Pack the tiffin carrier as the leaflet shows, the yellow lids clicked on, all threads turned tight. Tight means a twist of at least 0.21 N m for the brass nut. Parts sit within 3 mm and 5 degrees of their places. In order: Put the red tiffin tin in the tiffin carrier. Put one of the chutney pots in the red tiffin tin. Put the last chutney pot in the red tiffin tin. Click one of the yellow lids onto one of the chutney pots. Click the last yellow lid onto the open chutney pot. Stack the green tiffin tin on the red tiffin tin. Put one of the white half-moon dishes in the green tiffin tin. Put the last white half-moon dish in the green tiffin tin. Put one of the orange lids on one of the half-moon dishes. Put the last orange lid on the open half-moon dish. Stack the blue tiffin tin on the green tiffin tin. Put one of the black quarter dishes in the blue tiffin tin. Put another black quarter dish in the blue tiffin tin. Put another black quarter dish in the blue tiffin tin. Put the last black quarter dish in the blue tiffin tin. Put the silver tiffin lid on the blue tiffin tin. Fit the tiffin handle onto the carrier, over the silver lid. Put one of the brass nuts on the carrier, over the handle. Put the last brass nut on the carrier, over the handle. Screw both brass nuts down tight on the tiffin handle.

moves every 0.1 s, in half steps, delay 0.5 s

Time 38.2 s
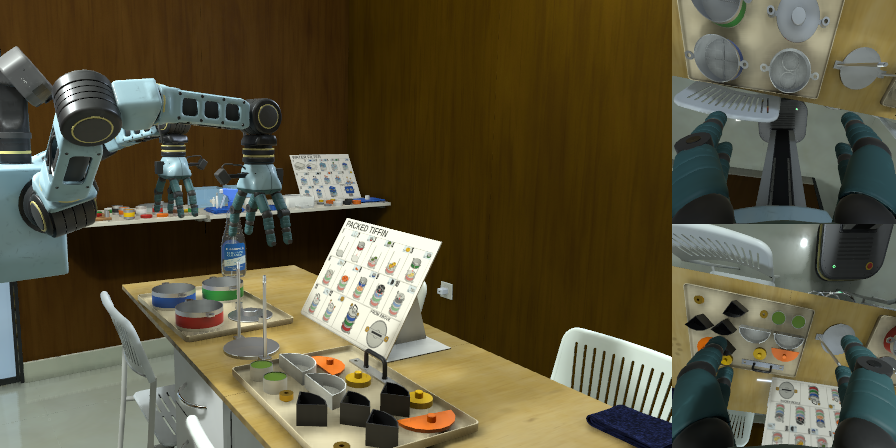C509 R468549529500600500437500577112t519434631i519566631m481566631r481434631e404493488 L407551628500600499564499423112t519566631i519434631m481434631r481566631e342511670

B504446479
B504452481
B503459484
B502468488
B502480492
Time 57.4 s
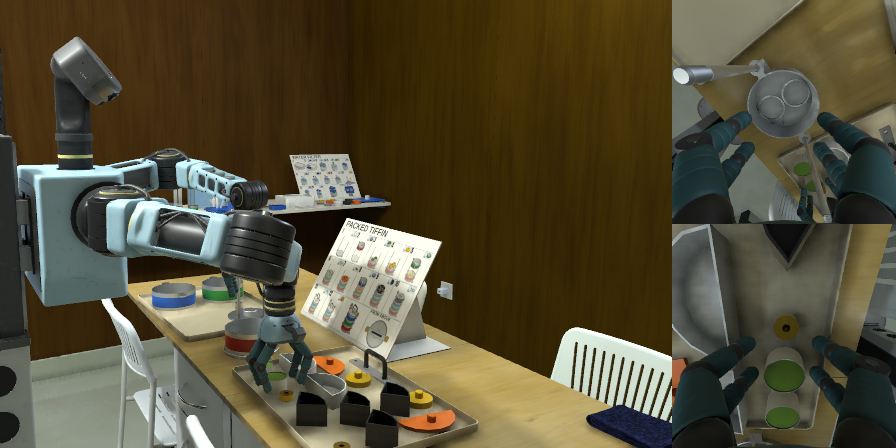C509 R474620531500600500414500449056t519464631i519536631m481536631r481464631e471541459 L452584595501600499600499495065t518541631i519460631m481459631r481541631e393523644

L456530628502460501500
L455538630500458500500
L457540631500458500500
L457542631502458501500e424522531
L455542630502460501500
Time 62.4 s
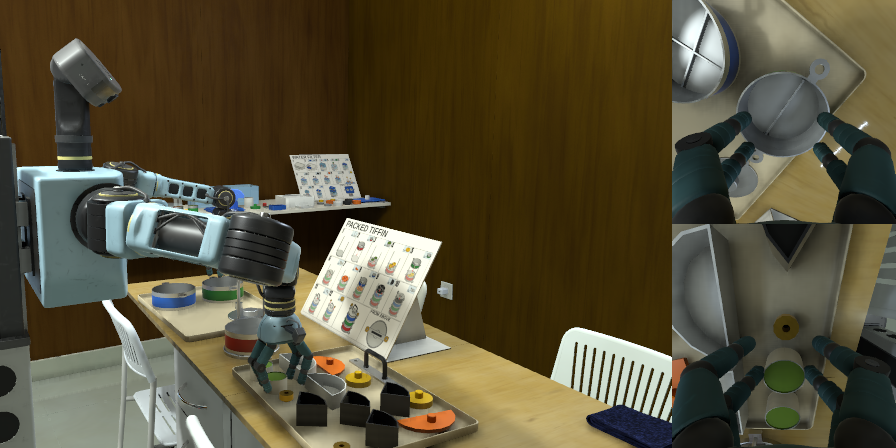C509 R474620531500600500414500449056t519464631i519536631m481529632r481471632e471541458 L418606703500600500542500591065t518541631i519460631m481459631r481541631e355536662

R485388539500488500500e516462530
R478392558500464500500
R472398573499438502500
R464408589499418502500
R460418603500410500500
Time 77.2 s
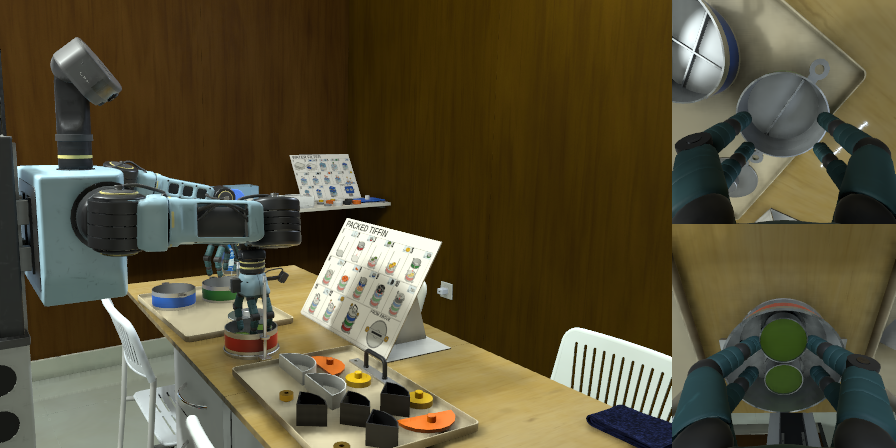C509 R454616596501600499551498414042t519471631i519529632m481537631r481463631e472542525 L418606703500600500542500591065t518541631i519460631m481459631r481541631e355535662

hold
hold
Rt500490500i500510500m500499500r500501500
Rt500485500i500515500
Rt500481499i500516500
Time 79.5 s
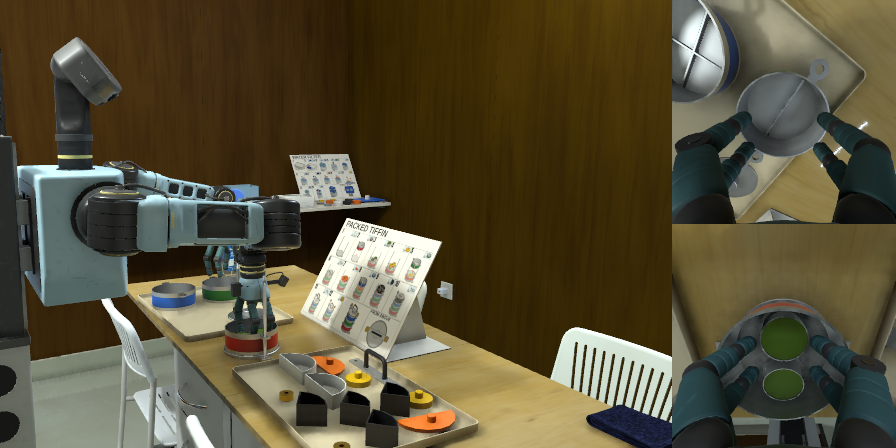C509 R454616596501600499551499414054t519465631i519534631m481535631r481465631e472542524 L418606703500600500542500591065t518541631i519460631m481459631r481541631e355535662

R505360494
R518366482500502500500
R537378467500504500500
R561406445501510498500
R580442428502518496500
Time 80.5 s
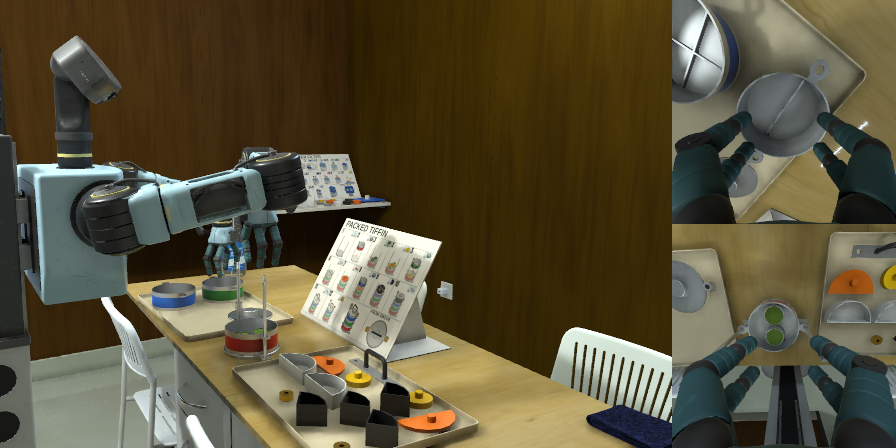C509 R464570587502600501545500411053t519465631i519534631m481535631r481465631e475521513 L418606703500600500542500591065t518541631i519460631m481459631r481541631e355535662

R602542412501522494500
R602542412501522494500
R600542411501522494500e496520433
R600542411501522494500e494518441
R602540412501522494500e492514449
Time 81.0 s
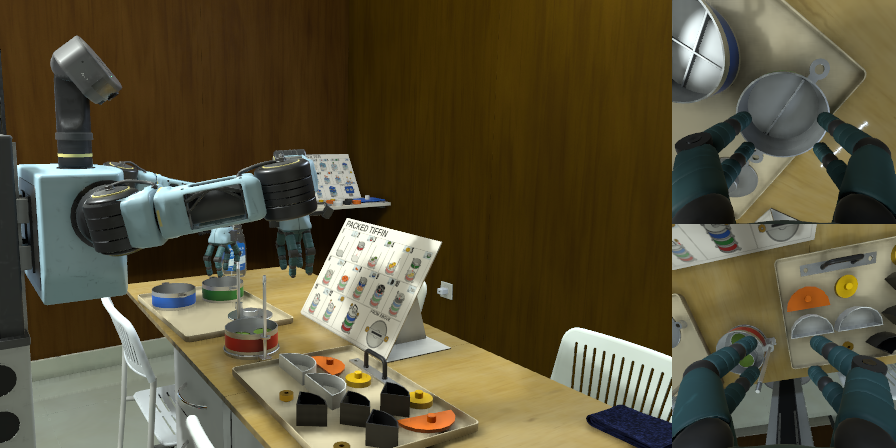C509 R486576570506600502529500404053t519465631i519534631m481535631r481465631e479525494 L418606703500600500542500591065t518541631i519460631m481459631r481541631e355535662

R601540414501524494500
R601540414501524494500
R601540414499522493500
R601540414499522493500
R601540414499522493500
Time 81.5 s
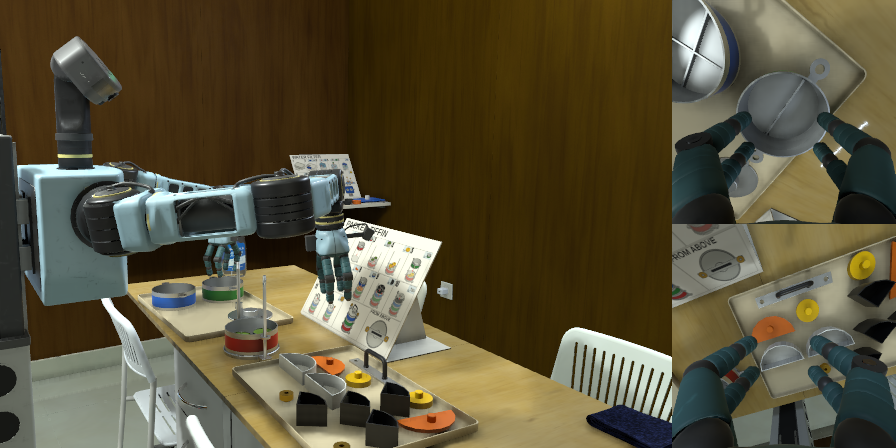C509 R505584554510600502515500401053t519465631i519534631m481535631r481465631e478529479 L418606703500600500542500591065t518541631i519460631m481459631r481541631e355536662

R601540414499522493500
R597544417499522493500
R590552422499522493500
R572560437501518494500
R546562461500510496500
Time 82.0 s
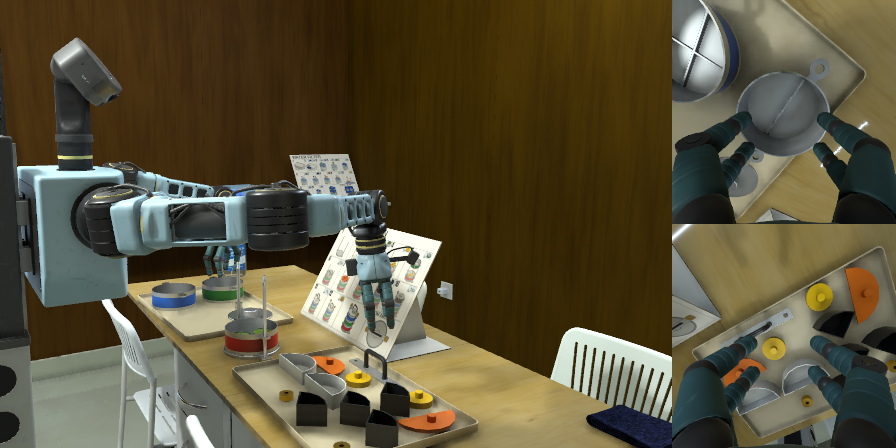C509 R529594534514599500497500400053t519465631i519534631m481535631r481465631e477533472 L418606703500600500542500591065t518541631i519460631m481459631r481541631e355536662

R523550480
hold
hold
hold
hold
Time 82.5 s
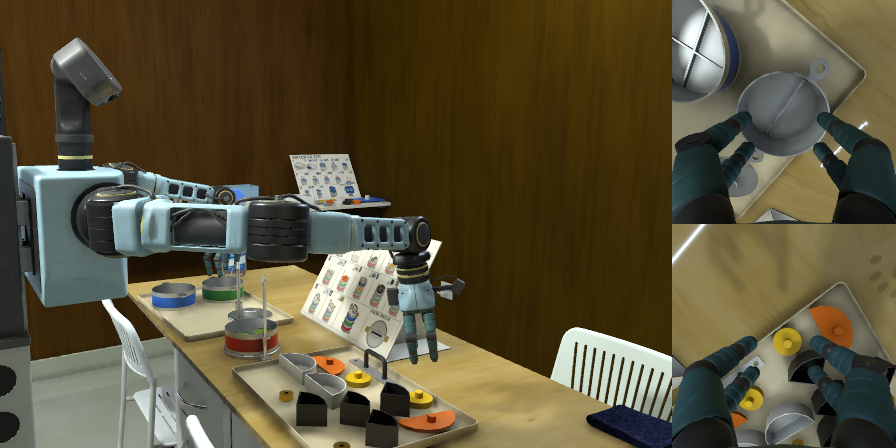C509 R544604521516599498484500401053t519465631i519534631m481535631r481465631e477538473 L418606703500600500542500591065t518541631i519460631m481459631r481541631e355536662

R498500499
hold
hold
R497500501
hold
hold
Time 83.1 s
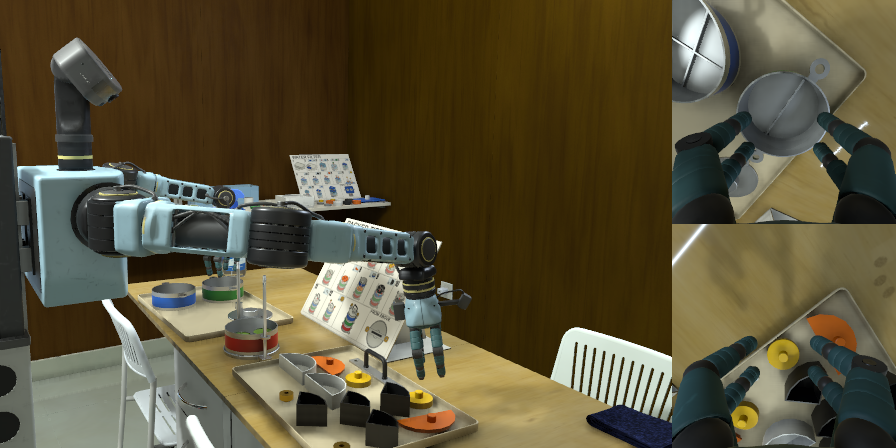C509 R546608521517599497484500401053t519465631i519534631m481535631r481465631e478539474 L418606703500600500542500591065t518541631i519460631m481459631r481541631e355536662

hold
R496502498t500506500i500494500m500494500r500506500
R496504498t500512500i500488500m500488500r500512500
R498506499t500512500i500488500m500488500r500512500
R498508499t500504499i500493499m500493499r500507499
R498508499t500514495i500478492m500477492r500522492
R498510499t500506499i500492498m500490498r500509498
R498524499t500515495i500480492m500479491r500521492
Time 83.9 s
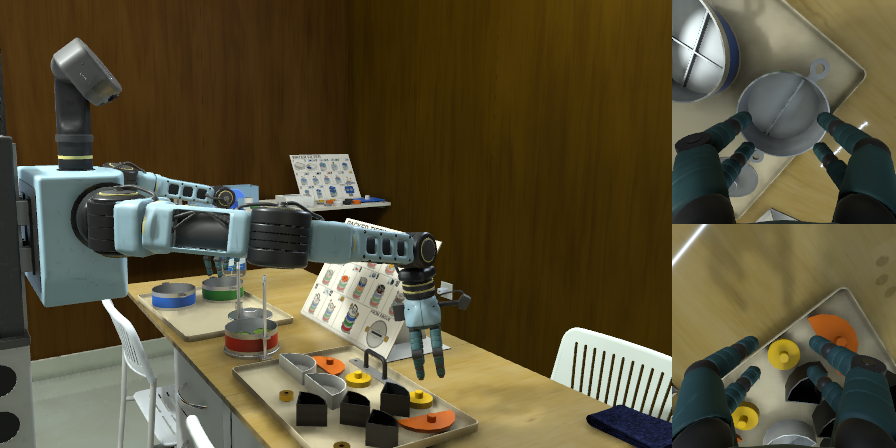C509 R545609521517599497484500401038t519474631i519527631m481528632r481472631e478540474 L418606703500600500542500591065t518541631i519460631m481459631r481541631e355536662

R496542500t500494502i500509503m500510503r500492503
R496554500t500492503i500511504m500512504
R497552501
R497538501
Rt500499500r500497501
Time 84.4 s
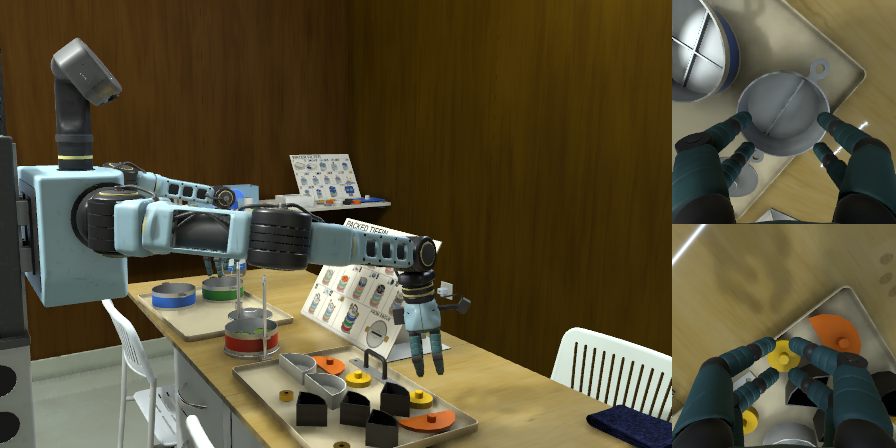C509 R545611521517599497484500401008t519486628i519511627m481510627r481489627e478540475 L418606703500600500542500591065t518541631i519460631m481459631r481541631e355536662

hold
hold
hold
hold
hold
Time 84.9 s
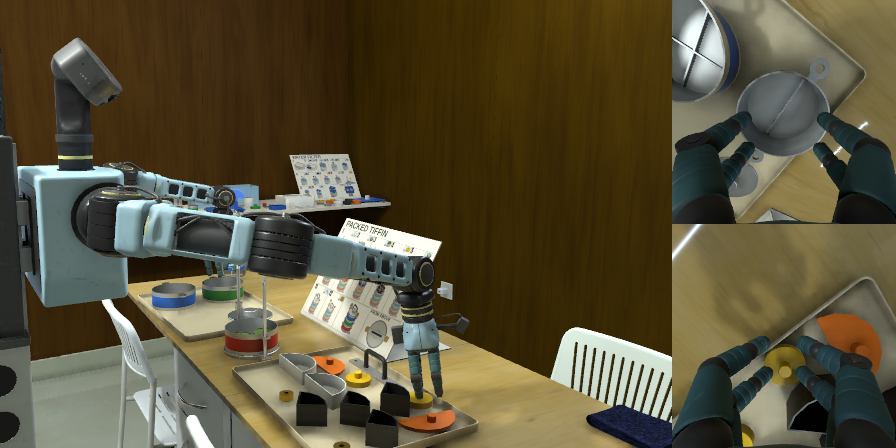C509 R545620521517599497484500401027t519478631i519521631m481521631r481479631e478544477 L418606703500600500542500591065t518541631i519460631m481459631r481541631e355536662

R499498497
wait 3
Rm500493500r500507500
Rm500489499r500511499
Rm500489499r500511499
Rm500488498r500512498
Rm500488497r500512497
R496498498m500487496r500513496
Rr500512496
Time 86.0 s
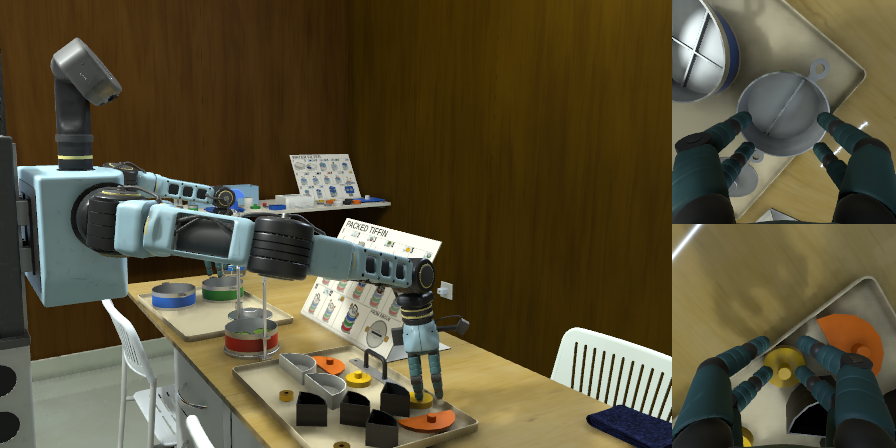C509 R545620521517599497484500401027t519478631i519521631m481515631r481485631e478544477 L418606703500600500542500591065t518541631i519460631m481459631r481541631e355536662

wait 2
R498478499
R498452499e500474496
R497420501
R492398503
R485388508
R475386514
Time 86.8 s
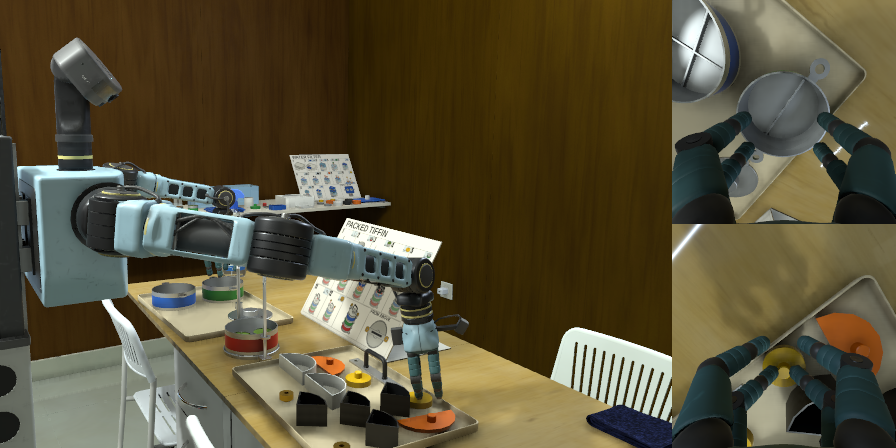C509 R545619521517599497484500401027t519478631i519521631m481513632r481486632e478544476 L418606703500600500542500591065t518541631i519460631m481459631r481541631e355536662

R459390529500492500500
R444398541500482500500
R426412555500470500500
R411428567499462502500
R398446574499458502500
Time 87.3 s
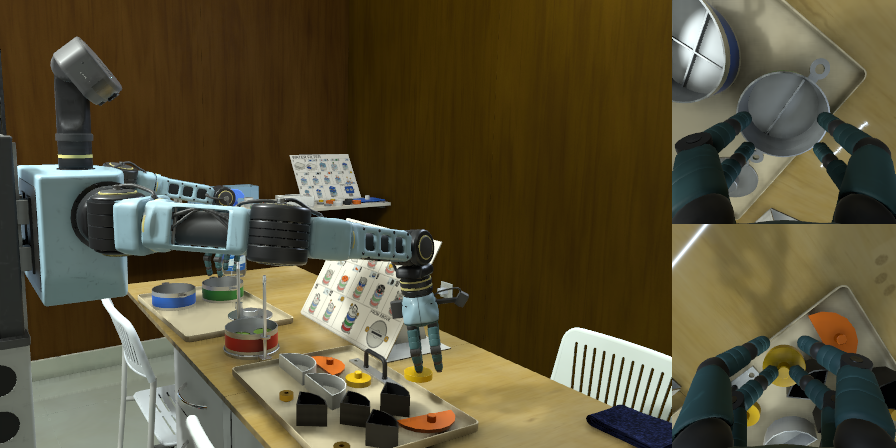C509 R543600523517598498484500401027t519478631i519521631m481513632r481486632e477536472 L418606703500600500542500591065t518541631i519460631m481459631r481541631e355536662

R391458580499456502500
R387466582499458502500
R386472584499458502500e506480528
R386472584501458503500
R386472586501458503500
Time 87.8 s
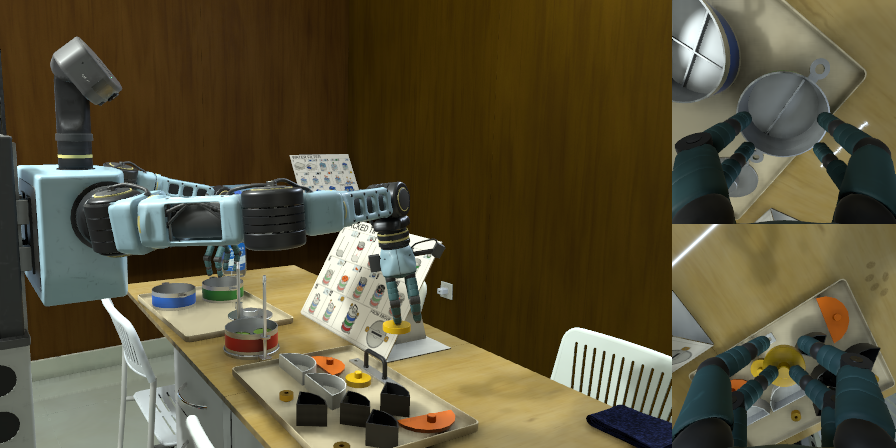C509 R528583534518598501504500400027t519478631i519521631m481513632r481486632e476530470 L418606703500600500542500591065t518541631i519460631m481459631r481541631e355536662

R386472584501460503500
R386472584499460502500
R386474584499460502500
R386474584501458503500
R386474584501458503500e503476575
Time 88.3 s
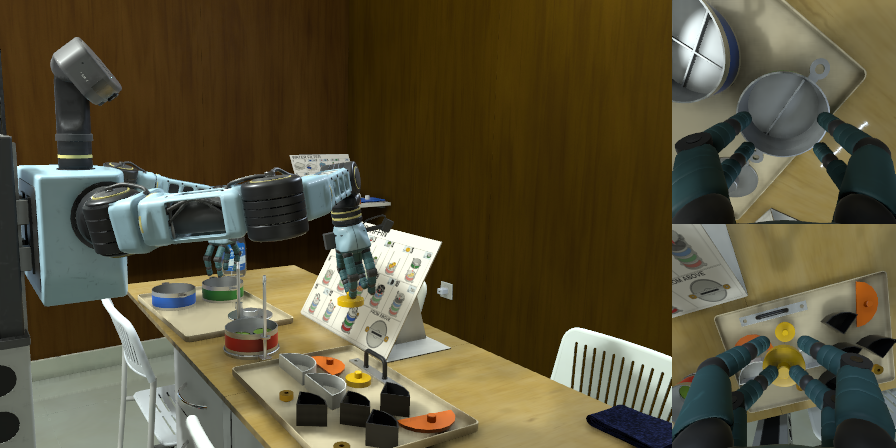C509 R508577550517598505531500405027t519478631i519521631m481513632r481486632e477526474 L418606703500600500542500591065t518541631i519460631m481459631r481541631e355536662

R386472584502458501500
R386472584502458501500
R386476581502458501500
R391490580499456502500
R397506576499456502500
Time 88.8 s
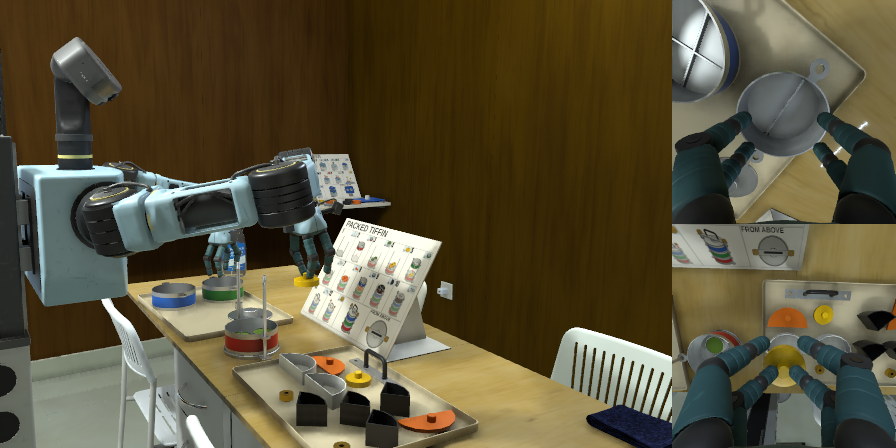C509 R483571569514599510559499419027t519478631i519521631m481513632r481486632e478523487 L418606703500600500542500591065t518541631i519460631m481459631r481541631e355536662

R409534566501462503500
R424558554502472501500
R445584538502484501500
R463602524502492501500
R480614513
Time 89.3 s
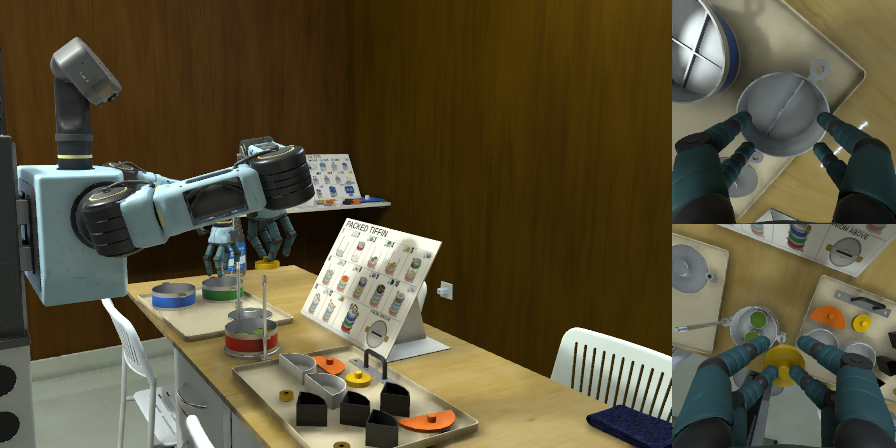C509 R460567587511599512581499441027t519478631i519521631m481513632r481486632e476519506 L418606703500600500542500591065t518541631i519460631m481459631r481541631e355536662

R489620504e502550519
R496622498e502552514
R497618496e499550511
R499602497 Le503504499
R499580497
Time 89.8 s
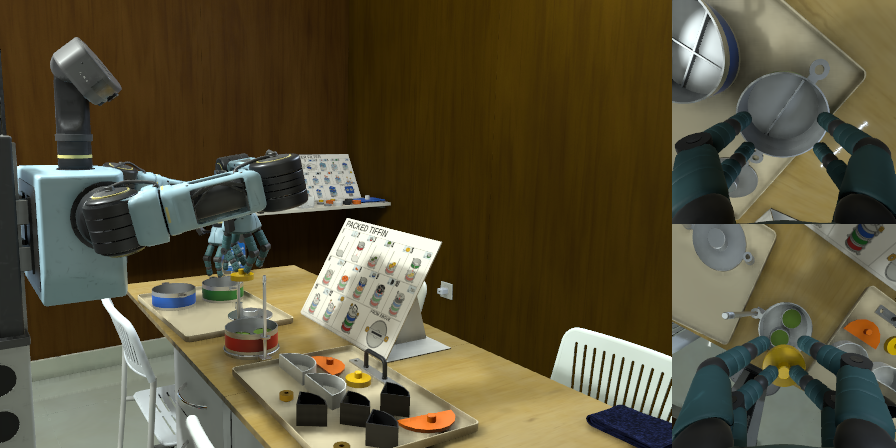C509 R449584595509599514587499451027t519478631i519521631m481513632r481486632e475526517 L418606703500600500542500591065t518541631i519460631m481459631r481541631e355536662

R499546497
R500524496
hold
hold
hold
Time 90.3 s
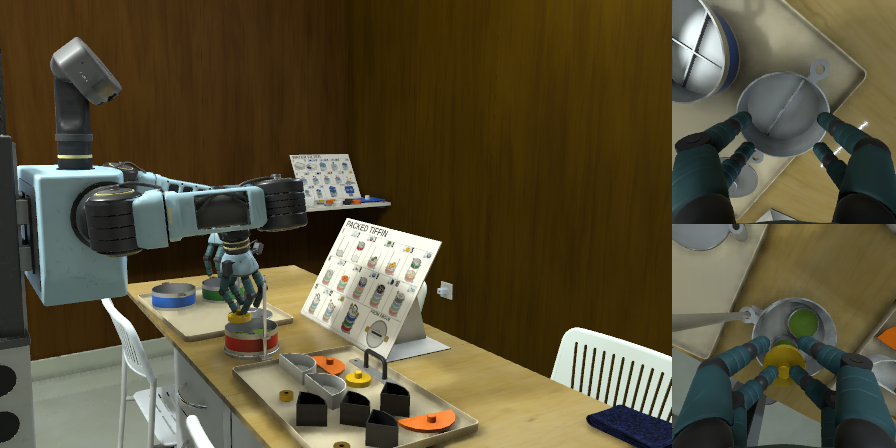C509 R448605596508599514587499452027t519478631i519521631m481513632r481486632e475535520 L418606703500600500542500591065t518541631i519460631m481459631r481541631e355536662

R499500497503500499500
R497504496504500500500
R497508496
R497512496
R499514497
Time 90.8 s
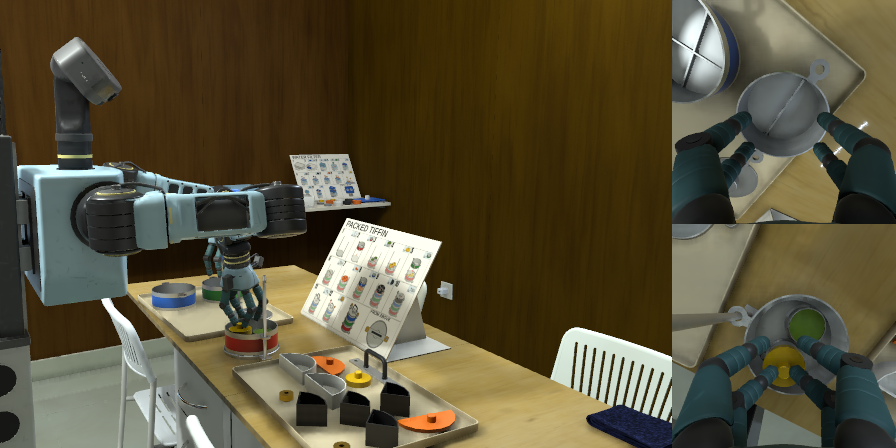C509 R448610596508599514587500451027t519478631i519521631m481513632r481486632e475536520 L418606703500600500542500591065t518541631i519460631m481459631r481541631e355536662

R499518497
R499520497
R499518497
R499516497
hold
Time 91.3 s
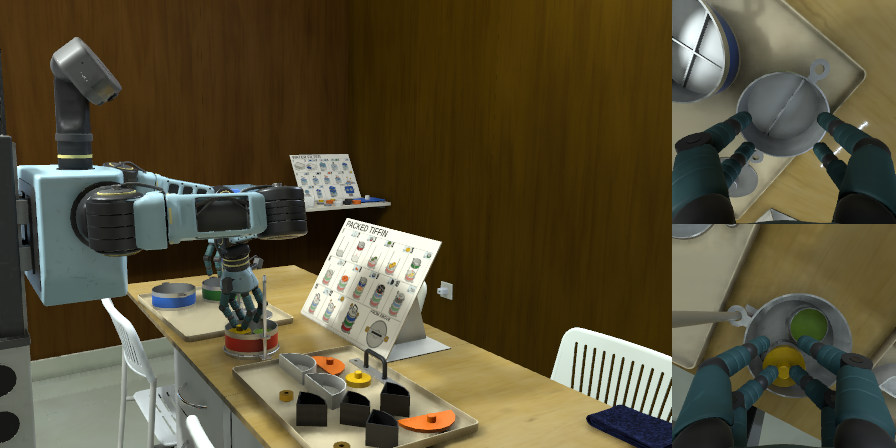C509 R448612595508598516587500451027t519478631i519521631m481513632r481486632e475537519 L418606703500600500542500591065t518541631i519460631m481459631r481541631e355536662

R499512497
Rm500490497
hold
hold
R499506497m500495498r500506498
